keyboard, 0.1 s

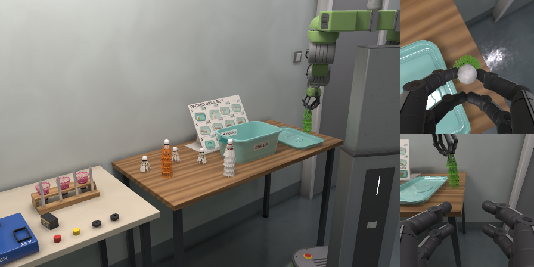R 1032 676 2067, -63 19 75, 77 0 64, 42, tips 18 -29 147, 18 29 147, -18 29 146, -18 -29 147. L 711 607 2313, -5 96 27, 99 1 15, 19, tips 18 17 146, 18 -18 146, -18 -7 142, -18 6 142. Base. Camera 791, 0 32 95, 100 1 0

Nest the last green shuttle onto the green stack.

L> f2 x15 thumb 0 6 2 index 0 -8 3 middle 0 -2 1
